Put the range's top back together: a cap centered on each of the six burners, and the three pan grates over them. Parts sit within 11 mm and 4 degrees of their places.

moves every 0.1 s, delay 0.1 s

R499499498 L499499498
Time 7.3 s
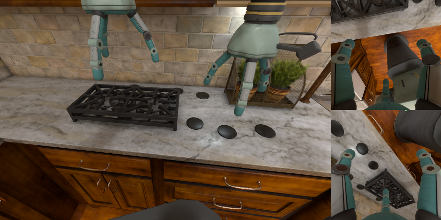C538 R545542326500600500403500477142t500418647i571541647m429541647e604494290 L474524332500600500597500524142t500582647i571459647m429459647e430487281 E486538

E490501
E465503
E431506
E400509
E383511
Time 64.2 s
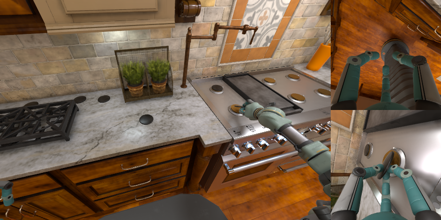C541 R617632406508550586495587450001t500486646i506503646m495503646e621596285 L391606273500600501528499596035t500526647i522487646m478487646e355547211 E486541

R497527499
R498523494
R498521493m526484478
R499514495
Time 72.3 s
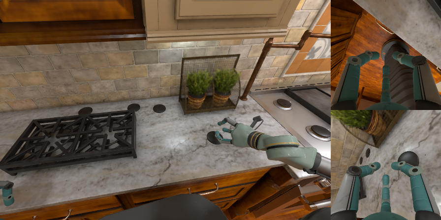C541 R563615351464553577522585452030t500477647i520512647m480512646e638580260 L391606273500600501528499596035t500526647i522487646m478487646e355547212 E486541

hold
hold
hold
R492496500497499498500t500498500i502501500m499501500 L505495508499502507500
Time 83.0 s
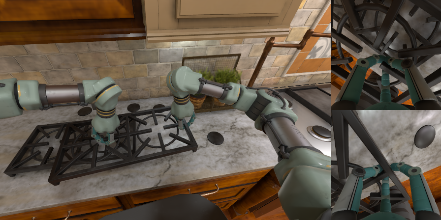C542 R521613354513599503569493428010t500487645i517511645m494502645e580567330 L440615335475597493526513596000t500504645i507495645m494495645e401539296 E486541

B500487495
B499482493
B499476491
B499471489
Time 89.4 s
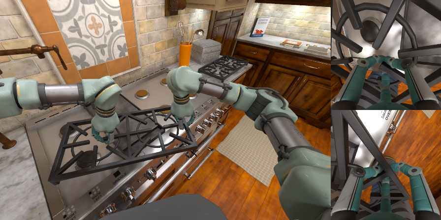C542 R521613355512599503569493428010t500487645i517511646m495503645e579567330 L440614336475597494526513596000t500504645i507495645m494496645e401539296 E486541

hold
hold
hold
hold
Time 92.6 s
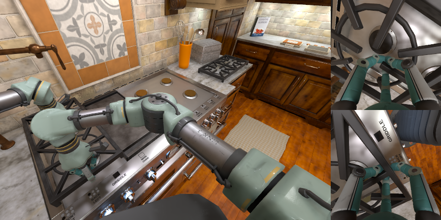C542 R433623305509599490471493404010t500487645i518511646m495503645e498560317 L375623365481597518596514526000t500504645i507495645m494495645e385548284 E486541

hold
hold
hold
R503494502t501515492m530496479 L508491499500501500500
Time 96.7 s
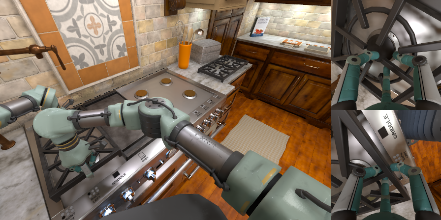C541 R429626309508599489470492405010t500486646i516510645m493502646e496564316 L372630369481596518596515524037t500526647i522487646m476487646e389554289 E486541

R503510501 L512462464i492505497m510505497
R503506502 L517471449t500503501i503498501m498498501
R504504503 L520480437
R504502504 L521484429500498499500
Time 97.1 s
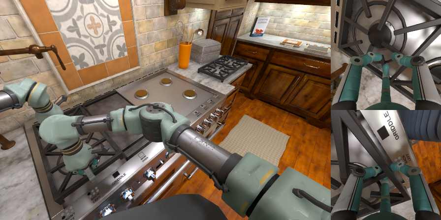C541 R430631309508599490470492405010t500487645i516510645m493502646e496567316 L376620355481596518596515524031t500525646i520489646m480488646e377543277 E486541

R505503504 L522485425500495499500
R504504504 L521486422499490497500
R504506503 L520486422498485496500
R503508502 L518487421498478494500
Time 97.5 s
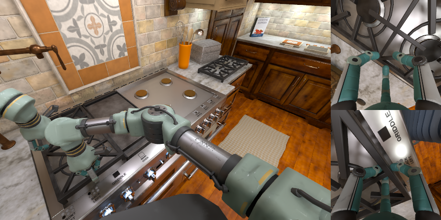C541 R431635310507599490470492405010t500487645i516510645m493502646e497570316 L382616331481597517594512533036t500526647i522487646m478487646e366539259 E486541

R502508502 L516488422498472492500
R501507501 L514489423497468491500
R500505501 L512489426497465490500
R500503500 L510490428497464490500
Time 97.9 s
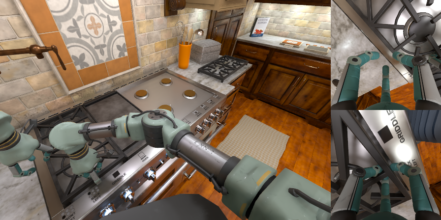C541 R431640310507599490470493405010t500487645i517510646m493502646e497573315 L387613306486599510579505561036t500526647i522487646m478487646e359540241 E486541

R500500501 L509491437497466491500
L506494457498477494500
L504496479498488497500
hold
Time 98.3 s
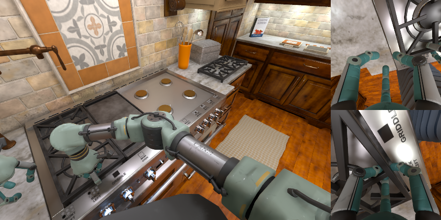C541 R430641311507599490470493405010t500487645i517510645m494502645e496574316 L389611290492600504557501582036t500526647i522487646m478487646e356543228 E486541

L501498500
hold
R502503500t500518489i474484482m525487479
Rt500508496i487492494m513494492 L502497484500492498500
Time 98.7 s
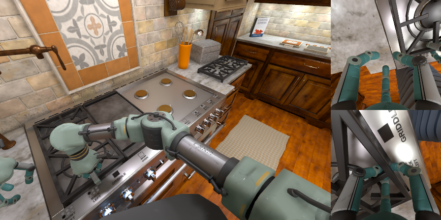C541 R430641310507599490470492405009t500488645i517510645m494502645e496574315 L389610289492600503557502582036t500526647i522487646m478487646e356543228 E486541

R502502500t500499500i500500501m500500501 L505495463499481495500
R501500500t500498500i501501500m499501500 L506493451499474493500
R501499500500500499500t500497500i502502500m497502500 L506493451498474493500
R501499500t500497500i503502500m497502499 L505495465499482495500
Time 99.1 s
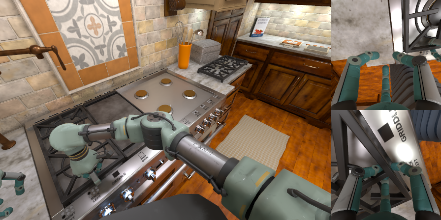C541 R430641310507599490470493405014t500484645i519511646m492502646e496574315 L390609277498600502536499593036t500526647i522487646m478487646e356547215 E486541

R502497500500501500500t500492501i507504501m488509500 L504496481499490498500
R502488500t500490501i508505501m486510501
R503476500t500493501i508505501m489508501
R510465502502499500500i501501501
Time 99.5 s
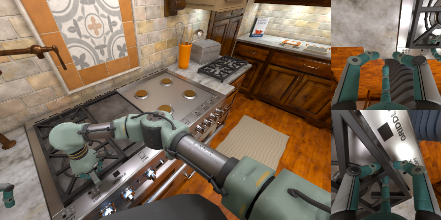C541 R430638311507599490469493405036t500475646i526515646m480511646e497572316 L391609272500600501528500596036t500526647i522487646m478487646e356549211 E486541

R521461504504497501500i496498500
R539467509509494501500i494497500
R556477514513491502500
R569486517516490502500
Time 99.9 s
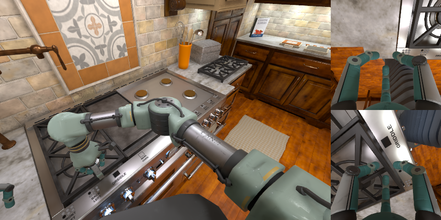C541 R440627313506600499474501403035t500474646i522513647m478512646e506564324 L391609272500600501528500596036t500526647i522487646m478487646e357549211 E486541

R574490519517489502500
R575491519517489502500e563489526
R575492519517488502500e564492521 L501499499
R574492518517488502500e567495517
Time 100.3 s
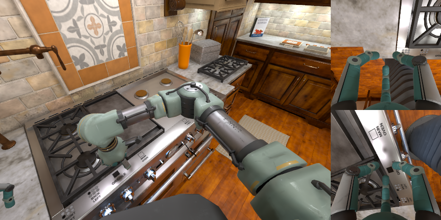C541 R463625320502598519486519403034t500474646i521513647m478512646e528559334 L391609272500600500528500596036t500526647i522487646m478487646e356549211 E486541

R575492518517488502500e568496512
R574491518517489502500e571497508
R575492519517489502500e576500503
R572492523517489502500e582507497
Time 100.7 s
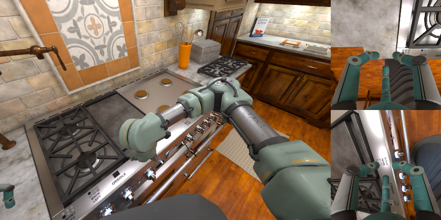C541 R487622328495592538498538408034t500474646i521513647m478512646e552558337 L390609272500600501528500596036t500526647i522487646m478487646e356549211 E486541

R569493529517489502500e587513489
R566493539517489502500e593520478
R564492548518489502500
R570492551518489502500
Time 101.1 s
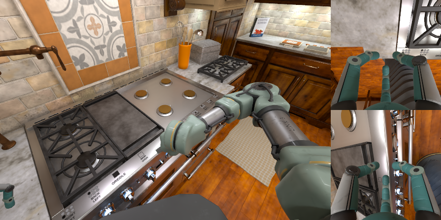C541 R509620340487583554508555417034t500474646i521513647m478512646e582563332 L390609272500600500528500596036t500526647i522487646m478487646e356549211 E486541

R578492548518489502500
R587492537518489502500
R591492524519488502500
R590492508519488502500
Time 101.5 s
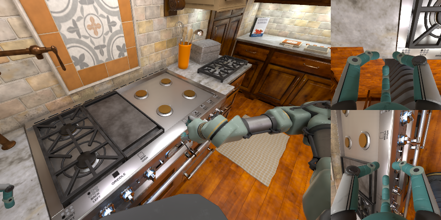C541 R535618354478571567515570430034t500474646i521513647m478512646e617565308 L390609272500600500528500596036t500526647i522487646m478487646e355549210 E486541

R583491494519488502500
R568492485517490502500
R550493482514491502500
R529496486509494501500
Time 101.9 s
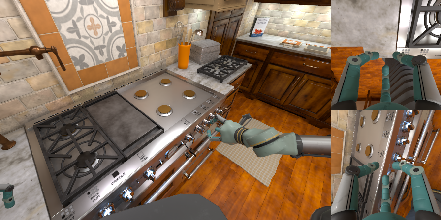C541 R558615352468556576521583448034t500474646i521513647m478512646e637557279 L390609272499600501528500596036t500526647i522487646m478487646e355549211 E486541

hold
hold
R501499500
hold
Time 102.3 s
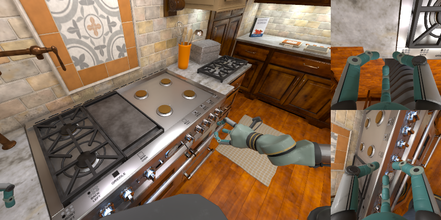C541 R562615350465553577522585452034t500474646i521513647m478512646e639555273 L390609273500600500528500596036t500526647i522487646m478487646e355549211 E486541

hold
hold
R500498498
R499498499 L499499498
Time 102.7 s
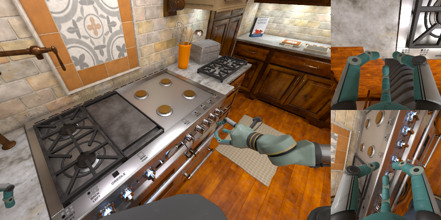C541 R562615350465553577522585452034t500474646i521513647m478512646e639555273 L390609272499600500528500596036t500526647i522487646m478487646e355549211 E486541

R498499499
hold
R499499499
hold
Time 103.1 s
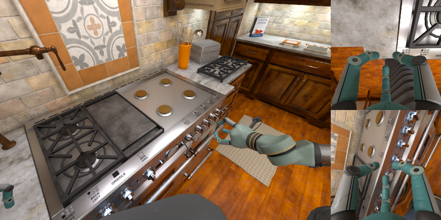C541 R562615350465553577522585452034t500474646i521513647m478512646e639555274 L390609272499600500528500596036t500526647i522487646m478487646e355549211 E486541

hold
B500501501
B498505505
B494512513
B490520522
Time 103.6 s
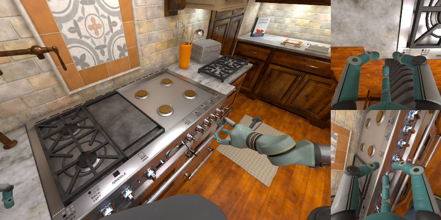C541 R561615350465553577522585451034t500474646i521513647m478512646e637555272 L389608272499600500528500596036t500526647i522487646m478487646e354549210 E486541

B487528530
B483536537
B479543545
B476548552
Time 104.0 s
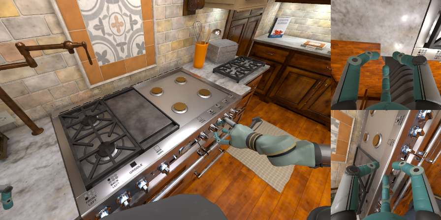C541 R561615349465553577522585452034t500474646i521513647m478512646e638555273 L389609271499600500528500596036t500526647i522487646m478487646e354549209 E486541

B473553557
B470557562
B468561566
B467564570
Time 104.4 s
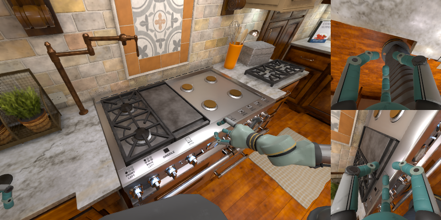C541 R562615350465553577522585452034t500474646i521513647m478512646e639555272 L390609272499600500528500596036t500526647i522487646m478487646e355549209 E486541

B465566572
B464567573
B464567573
B466566572
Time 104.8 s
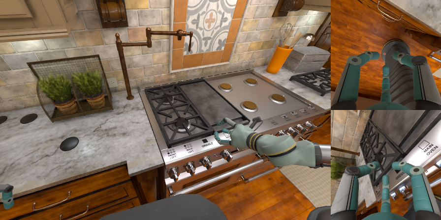C541 R562614350465553577522585452034t500474646i521513647m478512646e639555273 L390609272500600500528500596036t500526647i522487646m478487646e356549210 E486541

B467564570
B468561567
B469558563
B472554558
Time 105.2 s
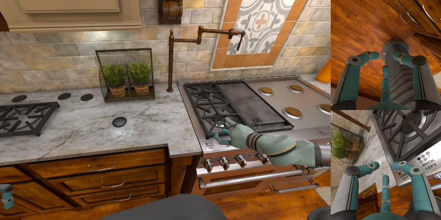C541 R562614350466553577522585452034t500474646i521513647m478512646e640555273 L390609272500600500528500596036t500526647i522487646m478487646e356549210 E486541

B476549553
B479543546
B482536539
B486529531
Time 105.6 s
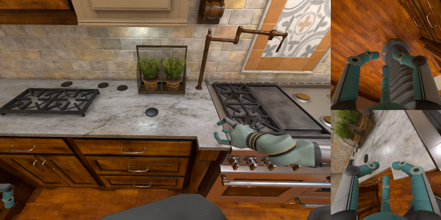C541 R562614351466553577523585452034t500474646i521513647m478512646e640555274 L390609273500600501528499596036t500526647i522487646m478487646e357549212 E486541

B490521523
B494514515
hold
hold
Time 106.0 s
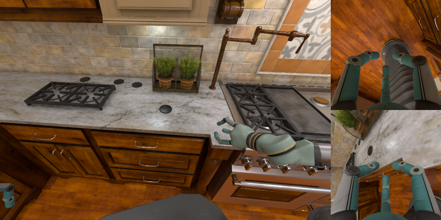C541 R562614351466553577522585452034t500474646i521513647m478512646e640555275 L390609273500600501528499596036t500526647i522487646m478487646e356549212 E486541

hold
hold
hold
hold
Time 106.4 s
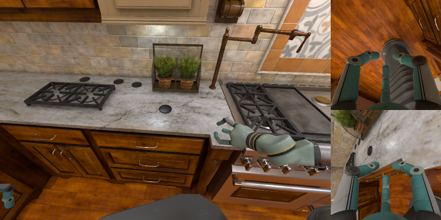C541 R561615350465553577522585452034t500474646i521513647m478512646e638555273 L389609272499600500528500596036t500526647i522487646m478487646e355549210 E486541

hold
hold
hold
hold
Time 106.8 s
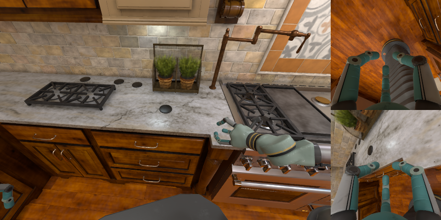C541 R562615350465553577522585452034t500474646i521513647m478512646e639555274 L390609272500600501528500596036t500526647i522487646m478487646e355549211 E486541

hold
hold
hold
R486501512500502500500t500491500i508504500m492505500
R472504527499505500500t500490500i510505500m491506500
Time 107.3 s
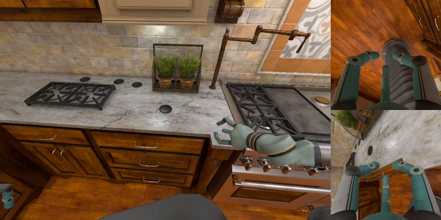C541 R562615350465553577522585452035t500474646i521513647m478512646e638555275 L390609272499600500528500596036t500526647i522487646m478487646e355549211 E486541

R455508543499507500500t500491500
R447510551499509500500
R442510555499509499500m498501500
R441509555499510499500
